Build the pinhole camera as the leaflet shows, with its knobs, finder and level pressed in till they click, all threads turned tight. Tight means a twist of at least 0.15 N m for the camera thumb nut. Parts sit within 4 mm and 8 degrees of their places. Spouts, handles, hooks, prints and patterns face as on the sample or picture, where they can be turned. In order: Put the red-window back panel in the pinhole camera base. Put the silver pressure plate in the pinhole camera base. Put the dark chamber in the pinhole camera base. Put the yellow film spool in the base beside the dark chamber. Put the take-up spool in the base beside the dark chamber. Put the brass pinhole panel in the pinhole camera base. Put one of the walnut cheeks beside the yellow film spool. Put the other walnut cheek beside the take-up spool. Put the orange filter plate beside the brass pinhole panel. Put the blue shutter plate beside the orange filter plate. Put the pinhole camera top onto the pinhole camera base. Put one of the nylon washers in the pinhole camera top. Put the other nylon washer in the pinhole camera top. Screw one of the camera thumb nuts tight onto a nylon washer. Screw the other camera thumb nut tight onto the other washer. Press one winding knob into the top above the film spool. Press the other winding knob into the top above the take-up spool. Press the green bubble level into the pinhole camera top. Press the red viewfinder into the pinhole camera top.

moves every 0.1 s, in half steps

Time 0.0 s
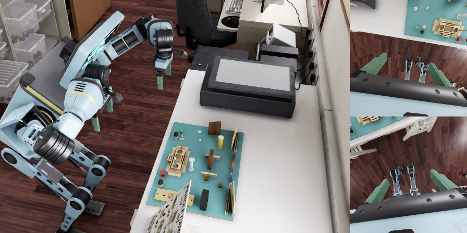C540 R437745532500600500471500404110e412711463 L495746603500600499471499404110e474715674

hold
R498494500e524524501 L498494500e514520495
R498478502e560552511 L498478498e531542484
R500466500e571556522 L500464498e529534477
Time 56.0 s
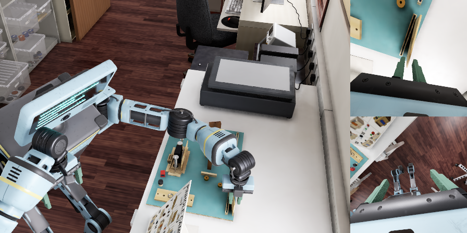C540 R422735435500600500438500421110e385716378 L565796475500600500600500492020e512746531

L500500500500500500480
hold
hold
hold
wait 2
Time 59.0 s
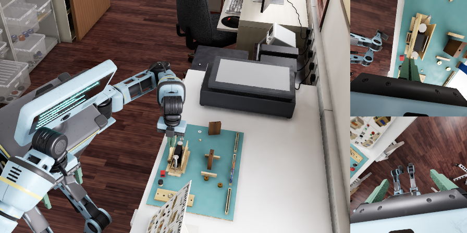C540 R422735435500600500438500421110e385716378 L504781534498600501598502478003e491740608

L500550500
L500538500
L502524500
L504512498
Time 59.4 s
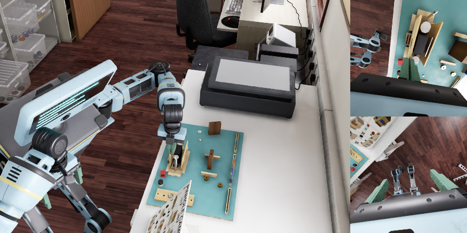C540 R422735435500600500438500421110e385716378 L504790534498600501598502478003e490741609

L504506498
hold
hold
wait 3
L500502500
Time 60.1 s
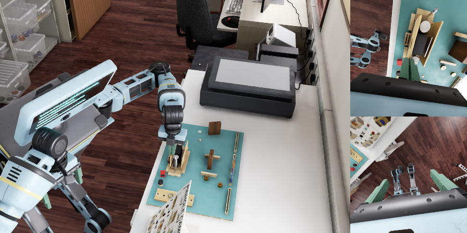C540 R422735435500600500438500421110e385716378 L505790534498600500598502478003e490741609

L500506500
L500508500
L500508500
L500508500
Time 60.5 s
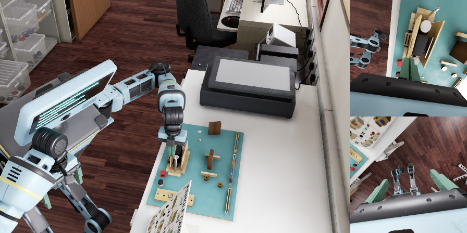C540 R422735435500600500438500421110e385716378 L505792534498600501598502478003e490741609

L500510500
L500510500
L500508500
L500508500
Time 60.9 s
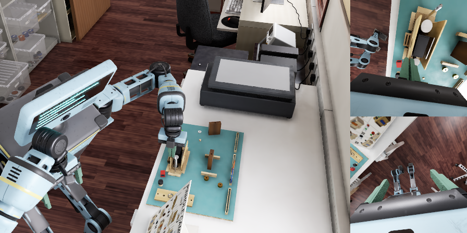C540 R422735435500600500438500421110e385716378 L505794534498600501598502478003e490742609

L500506500
hold
hold
L500502500500500500510
hold
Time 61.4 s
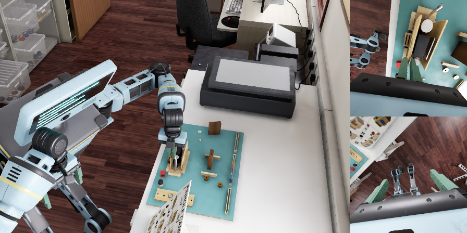C540 R422735435500600500438500421110e385716378 L505795534498600500598502478013e490742609

hold
hold
L502492502
L502474502
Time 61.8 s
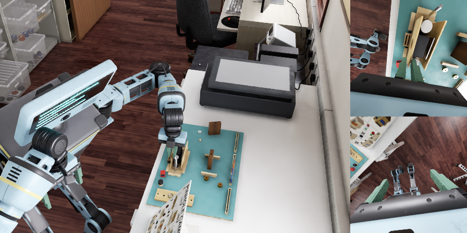C540 R422735435500600500438500421110e385716378 L505793534498600501598502479013e490742609

L510464509500498500500
L523464523500494500500
L538470542500492500540
L551478557500490498540
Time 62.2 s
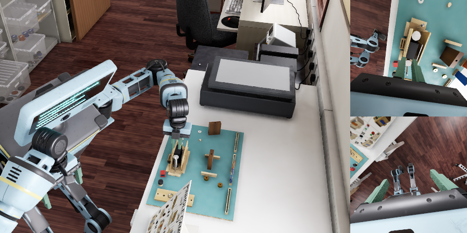C540 R422735435500600500438500421110e385716378 L511786541499600500599501483024e487740612

L559484565500488498540
L564490569500488500540
L566492572500488500527e479500519
L566494572500486498500
